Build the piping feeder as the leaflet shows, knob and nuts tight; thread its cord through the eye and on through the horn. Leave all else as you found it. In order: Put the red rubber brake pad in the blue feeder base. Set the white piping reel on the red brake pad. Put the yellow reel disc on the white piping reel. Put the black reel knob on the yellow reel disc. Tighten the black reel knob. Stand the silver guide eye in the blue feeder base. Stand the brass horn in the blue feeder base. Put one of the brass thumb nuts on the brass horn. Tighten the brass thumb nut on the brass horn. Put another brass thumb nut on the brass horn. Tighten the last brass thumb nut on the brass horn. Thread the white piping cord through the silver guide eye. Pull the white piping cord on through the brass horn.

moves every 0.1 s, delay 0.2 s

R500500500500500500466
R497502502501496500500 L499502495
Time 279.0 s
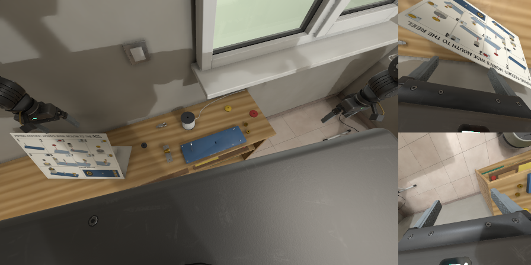C564 R656650343500600500403500475110e653555288 L357642321500600500403500474110e353560263

R492506505502491499500 L499507487e494496488
R484512510504482499500 L497514472e489495478
R475519515505472498500 L496522457e485493466
R470522519507464496500 L496528446e483495455
R467525520507461495500 L498533441
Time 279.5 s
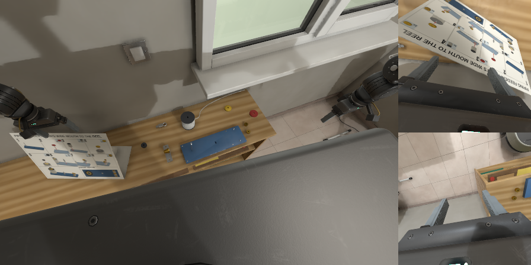C564 R651654346501600504411502455076e652557289 L356646312500600500403499475110e349559256

R468525521508460494500 L502535440
R469524521507461493500 L506535441
R471525520507461492500 L515537446
R471524520506461491500 L525537452
R472524520506461490500 L540533466
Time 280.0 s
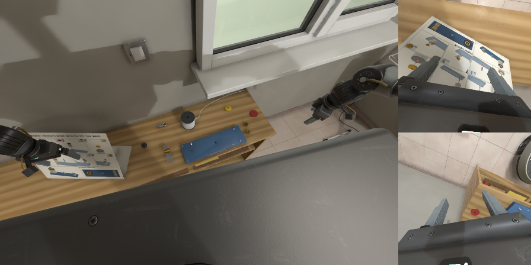C564 R637665356504598517455517412076e649565294 L358662286500600500403500474110e345561236

R471524521506461489500 L553526481
R472525520506462488500 L559516493
R471525521506462488500 L556507494
R471524521505463487500 L542500491
R470523521505462485500 L527497488
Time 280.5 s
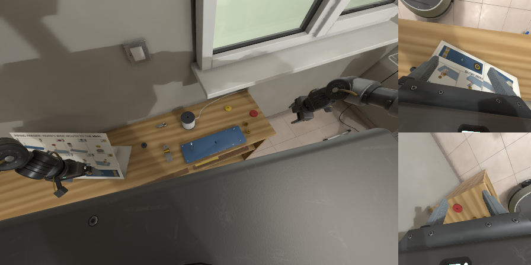C564 R623676365506595529518528406076e644575299 L381673276500600500403500474110e347570238

R469523521505463484500e481521517 L513498489
R468523522506463483500
R466524524505464482500
R466526525505464481500 L500500501
R465526526504466481500
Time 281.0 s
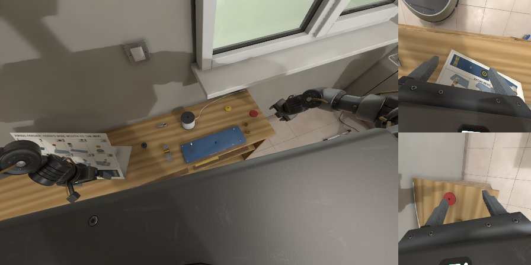C564 R609688375509590542574522436076e635586307 L388672273500600500403500474110e347571240

R465524525504469482500
R470518521503476485500
R478513515502483489500
R488507510501491494500
R495504504
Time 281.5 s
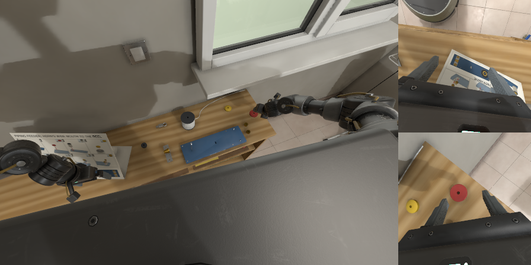C564 R594698385511585551597502476076e621596315 L388672273500600500403500474110e347571240

R498501501501499500500
hold
hold
hold
R499509503
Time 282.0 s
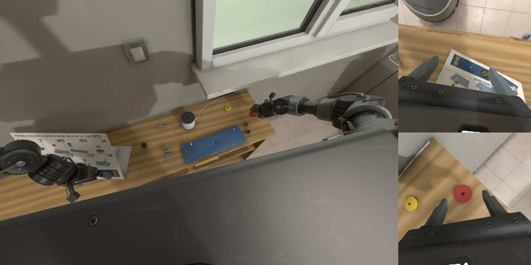C564 R592699386511585552598500479076e620597316 L388672273500600500403500475110e347571240

R497519507
R496527511
R497528514
R499524512
R500517510
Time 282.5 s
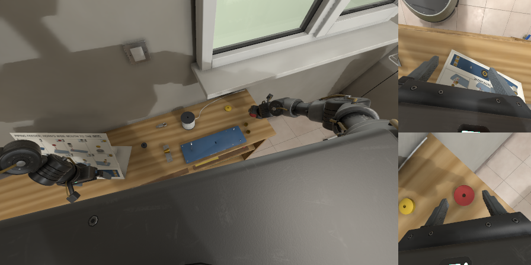C564 R591707390511585552598500479076e612603317 L388672273500600500403500474110e347571240

R501510505
R500506502
hold
hold
R500500500
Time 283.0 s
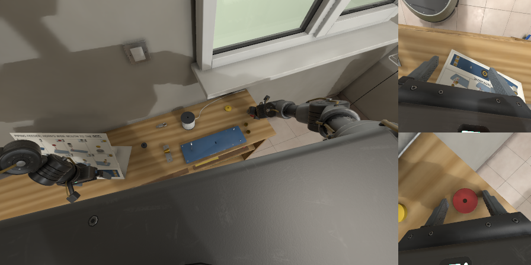C564 R591713392511585552598500479076e606607318 L388672273500600500403500475110e347571240

R500500500500500500460
R500500500500500500460
R500500500500500500460
R500500500500500500460
R500500500500500500460
R500500500500500500490
R500500500500500500490
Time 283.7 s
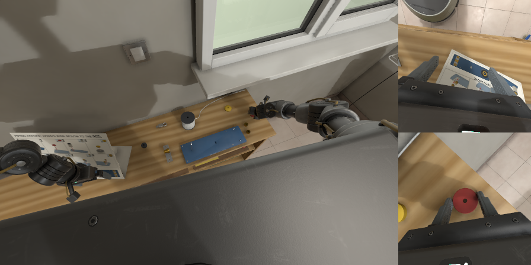C564 R591713392511585552598500479055e606607318 L388672273500600500403500475110e347571240

R500500500500500500490
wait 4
R497492498
R491485494500499500500
R475482484499497500500
R459485472499496500500
R447486464499495500500
R444486461499494500500e503499498
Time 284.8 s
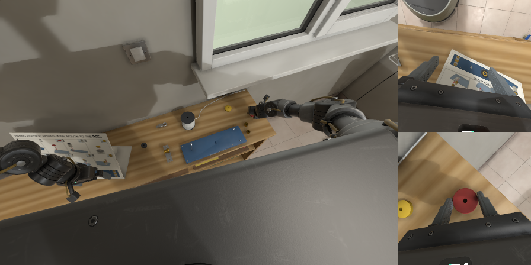C564 R586708389510585552598500482055e611604317 L388672273500600500403500475110e347571240

R444486461499493500500e499500500
R444487460499493500500
R444487459500493500500
R445486458500492500500
R445485457499491500500
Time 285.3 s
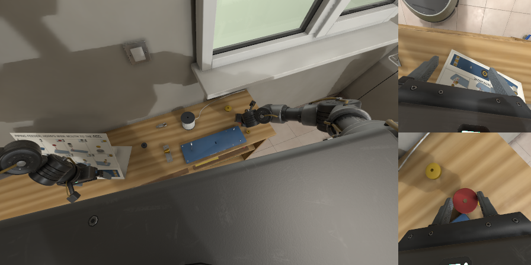C564 R561702370505586552600500491055e611605317 L388672273500600500403500475110e347572240

R447485457499491500500
R447484457499492500500
R448484456500491500500
R448482457500491500500
R448481456500490500500
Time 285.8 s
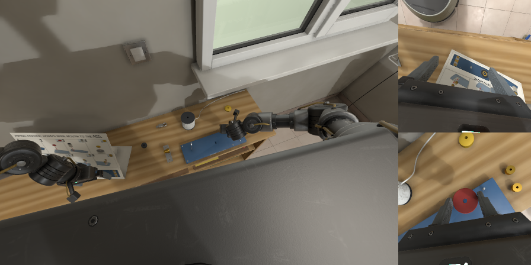C564 R536694350498586551600500505055e603611316 L388672273500600500403500475110e347572240

R449479456500491501500
R450478456501491501500
R450476456501491500500
R450475457501491500500
R455476461501492500500
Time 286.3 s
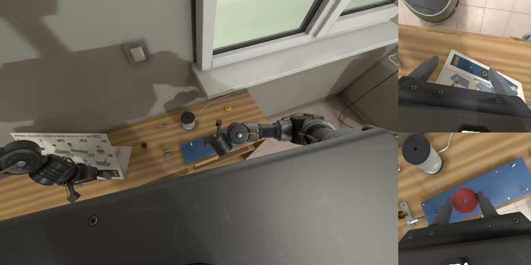C564 R515686331490586551598500518055e593620311 L388672273500600500403500475110e347572240

R460478466501493500500
R471484476501495500500
R481489484
R491494493
hold
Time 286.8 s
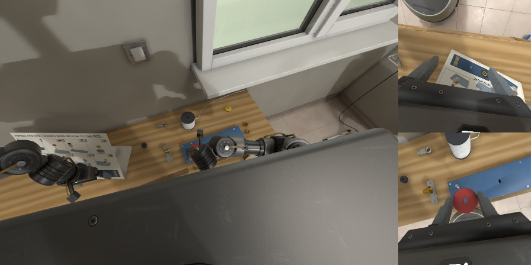C564 R495675313484585550595500531055e577634298 L388672273500600500403500475110e347572240

hold
R501500500500499500500
hold
R500500500
R499500504
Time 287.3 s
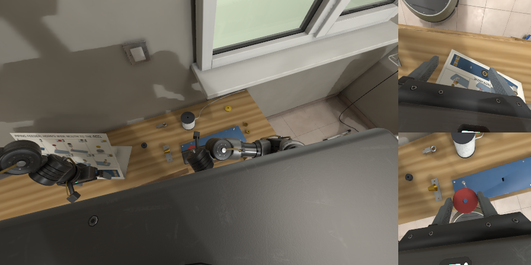C564 R493674312483585550595500532055e576634297 L388672273500600500403500475110e347572240

R496501512
R494501522
R492502529
R493503527
R495507518
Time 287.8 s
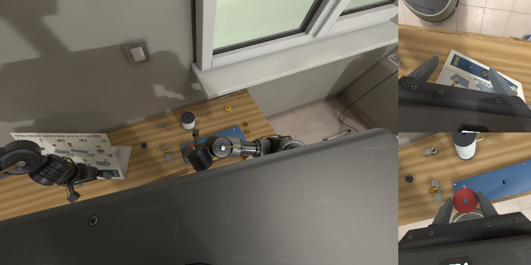C564 R492675317483585550595500532055e575633298 L388672273500600500403500474110e347572240

R498508508
R500507503
R500506501
R500505500
R500504500
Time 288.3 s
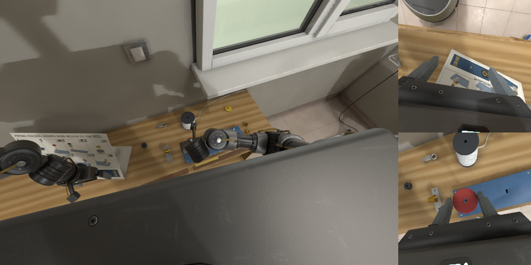C564 R490678323483585550595500532055e573631303 L388672273500600500403500475110e347572240

hold
hold
hold
R500509499
R500520499
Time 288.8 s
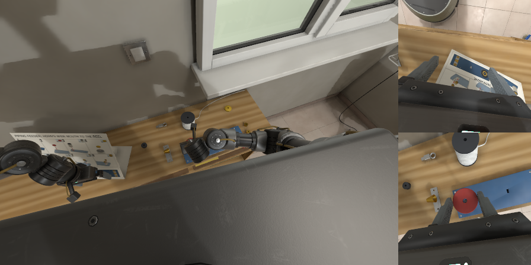C564 R490679324483585550595500532055e573630304 L388672273500600500403500475110e347572240

R500533500
R500541500
R500546500
R500545500e479488515
R500539499e482496506
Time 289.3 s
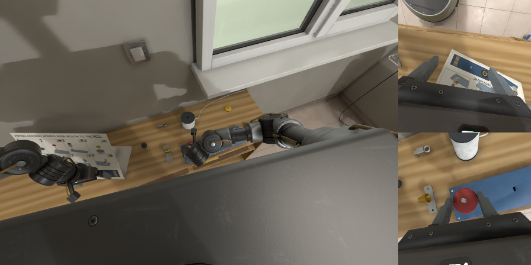C564 R490694323483585551595500532055e567621318 L388672273500600500403500474110e347572240

R501532499
R500522500
R500513500500500500515
R500505500500500500513
hold
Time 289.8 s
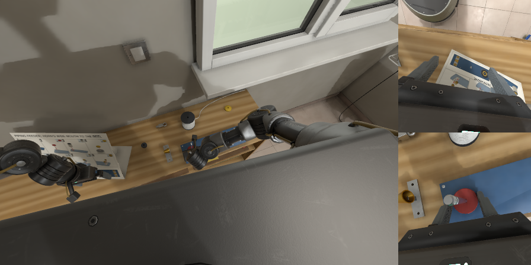C564 R490707324483585550595500532055e560620319 L388672273500600500403500474110e347571240

hold
hold
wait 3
R502492496
R503482491
R504469485
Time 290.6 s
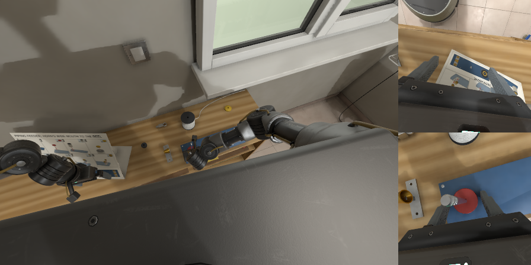C564 R490707324483585550595500532068e560620319 L388672273500600500403500474110e347571240

R504460484500500500540
R501450492500499500500
R497444504500498500500
R493441521500497500500
R492446535501497500500
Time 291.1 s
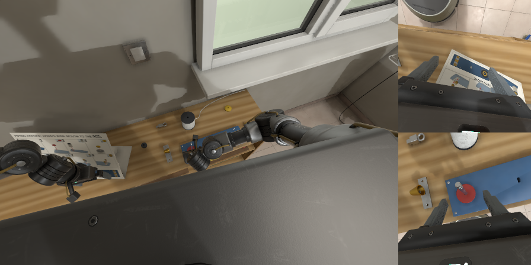C564 R491690318483585550595500533093e571625313 L388672273500600500403500475110e347571240

R493463551501496500500
R493483561501494500500
R495507566501493500500e501480533
R496522565501493501500e505468549
R499528560502494501500e506467546
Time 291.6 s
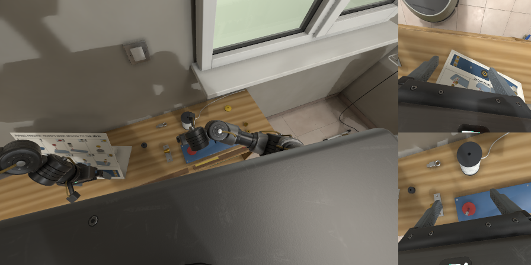C564 R488673335480585549592500538108e572633300 L388672273500600500403500474110e347571240

R500526553501494501500
R499517538501495501500
R499509525501496501500
R499503513
hold
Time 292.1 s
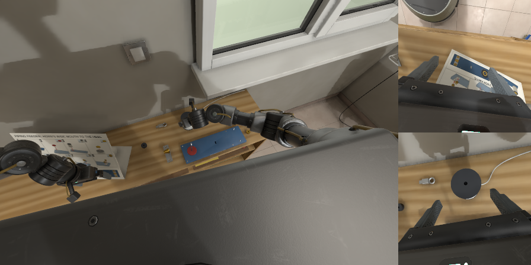C564 R486684361474584547588500548108e572621318 L388672273500600500403500475110e347572240

hold
hold
hold
R498507503
R496515506
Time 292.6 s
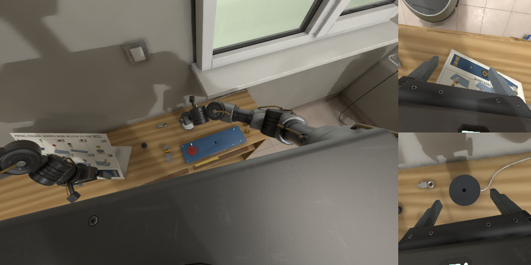C564 R486685364473584548587500549108e572620318 L388672273500600500403500475110e347572240

R494523510
R493527512
R493527513
R494525511
R495520509
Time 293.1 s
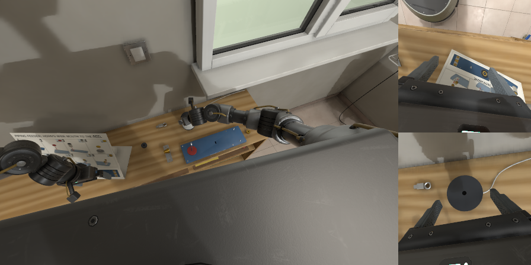C564 R484693368473584548587500549108e565620319 L388672273500600500403500474110e347572240

R497515506
R499508504
R499503501
R500500500
hold
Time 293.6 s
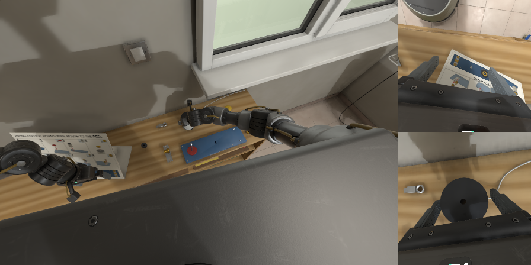C564 R482701371473584548587500549108e560620319 L388672273500600500403500475110e347572240

R501500500500500500460
R500500500500500500460
R500500500500500500460
R500500500500500500460
R500500500500500500460
R500500500500500500490
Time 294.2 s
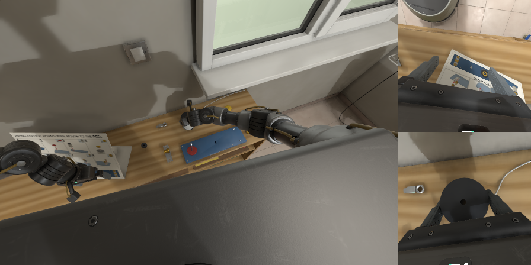C564 R482701371473584548587500549085e560620319 L388672273500600500403500475110e347572240

R500500500500500500490
R500500500500500500490
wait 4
R500492497
R501483493500498499500
R502472481500495499500
R504466469499491500500
R507462461499488500500
R510460462499487500500
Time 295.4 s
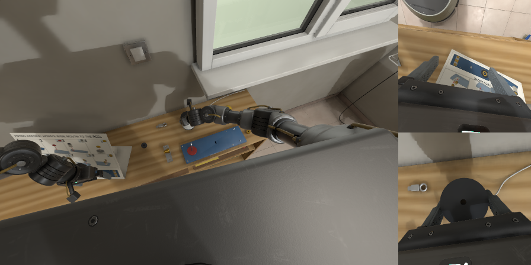C564 R482695366472584546585499552085e567619319 L388672273500600500403500475110e347571239

R514460467500486500500
R518458472500485500500
R524459476500484500500
R529460479500484500500
R533465481500485501500
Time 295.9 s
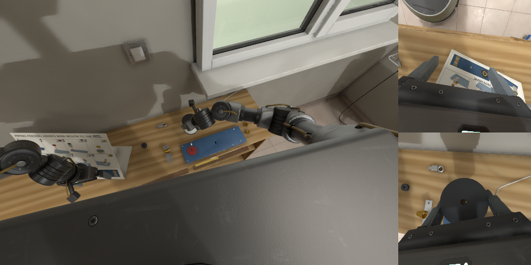C564 R489676351463585539572500569085e583616320 L388672273500600500403500475110e347571240

R534470484500488501500
R528478487500491501500
R520486492501494500500
R509493495
R503497498
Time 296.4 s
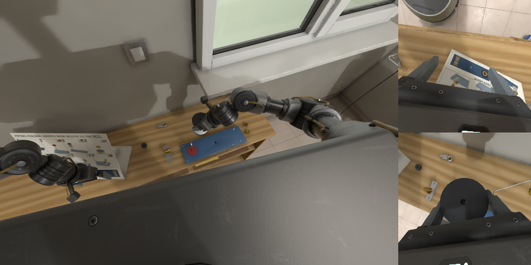C564 R502663343455584531557500582085e598609321 L388672273500600500403500475110e347572240

hold
hold
hold
R495499492
R488500484
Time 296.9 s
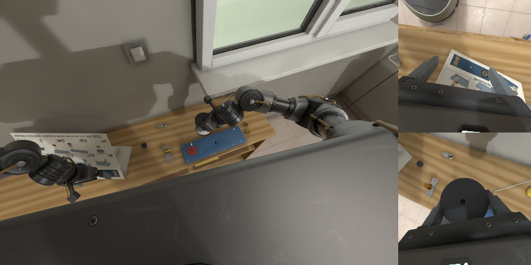C564 R504662343455584531556500583085e599608321 L388672273500600500403500475110e347571240

R477501471
R470502464
R467502460
R470502464
R480504475
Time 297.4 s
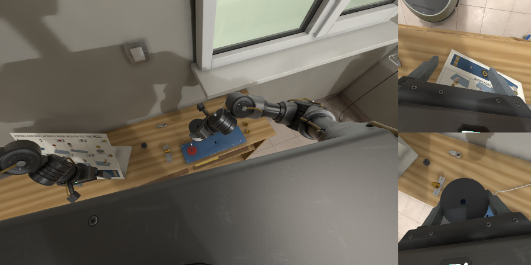C564 R494663330455584531556500583085e588614321 L388672273500600500403500475110e347572240

R489507485
R497509494e500510489
R499506498
R500505499
R500504500
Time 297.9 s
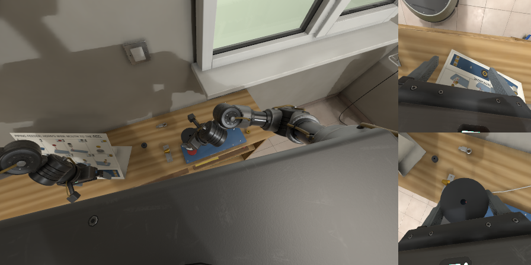C564 R488666323455584531556500583085e582619317 L388672273500600500403500475110e347572240

hold
hold
hold
R501508499
R501518499
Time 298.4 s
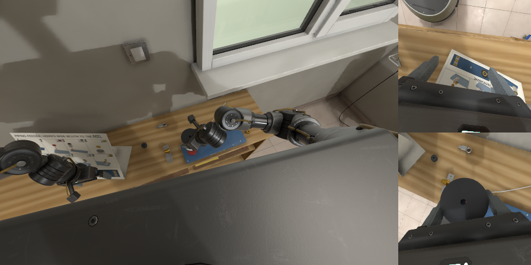C564 R488667323455584531556500583085e583619316 L388672273500600500403500475110e347572240

R501530499
R501537500500500501500
R500545500
R501543500
R501535500
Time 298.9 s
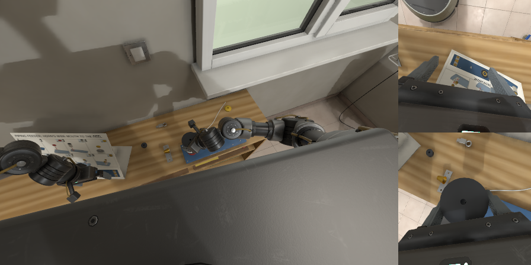C564 R488681323455584530556500583085e588623310 L388672273500600500403500474110e347572240

R501529499
R500519500
R500512500500500500519
R500505500
hold
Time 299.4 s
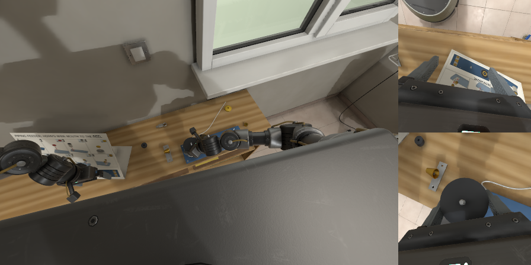C564 R489694323455584530556500583085e588625307 L388672273500600500403500475110e347572240

hold
hold
hold
R504491497
R509480494
R516467492
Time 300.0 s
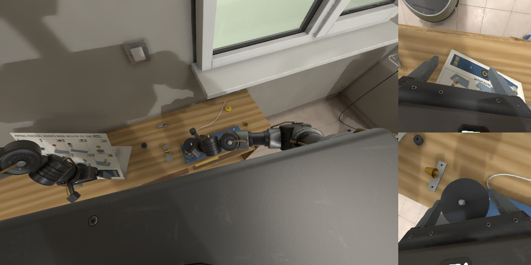C564 R489693323455584530556500583104e588625307 L388672273500600500403500474110e347572240

R524463496501501500464
R534475513501503501500
R544493532502505501500
R551508548502506502500
R553514553502506502500
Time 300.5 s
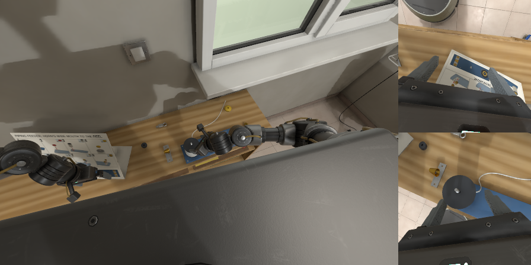C564 R501682326455583533558500581071e601619309 L388672273500600500403500475110e347572240

R553515555502506502500
R551515554502506502500
R550516554503506502500
R549517555503506502500
R549518556502505502500
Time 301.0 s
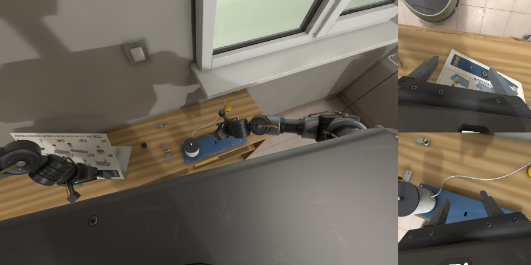C564 R524689351456580540566499575068e614610309 L388672273500600500403500475110e347572240

R547518558502505503500
R543519560502505503500
R538519560503506502500
R532518559503506502500
R526516554502505502500
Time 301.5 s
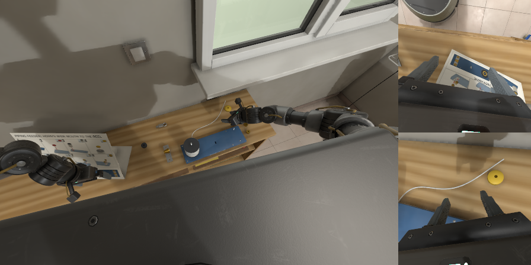C564 R545698379456577546572500570068e613608312 L388672273500600500403500474110e347572240

R518512542502504502500
R511508528501503501500
R505504513
hold
hold
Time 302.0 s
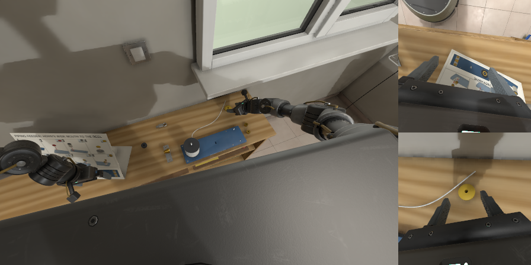C564 R552703396456575550576501565068e602610317 L388672273500600500403500475110e347571239

hold
hold
R497507504
R493514507
R489519511
R488519512
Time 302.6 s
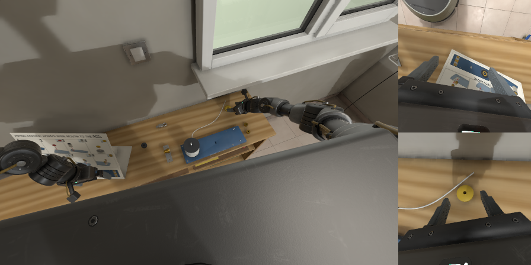C564 R552704397457575550576500565068e598611319 L388672273500600500403500475110e347572240

R490515511
R493511507
R498507504
R499505502
hold
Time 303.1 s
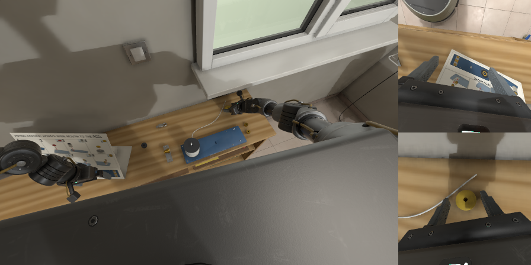C564 R548711401457575550576500565068e583615321 L388672273500600500403500475110e347572240

hold
hold
R500500500500500500460
R500500499500500500460
R500500499500500500460
R500500500500500500460
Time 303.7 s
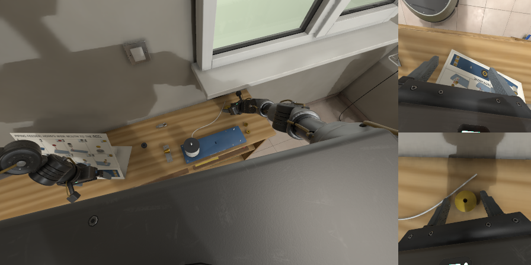C564 R548712402457575550576500565068e581615322 L388672273500600500403500475110e347572240

R501500500500500500460
R500500500500500500490
R500500500500500500490
R500500500500500500490
hold
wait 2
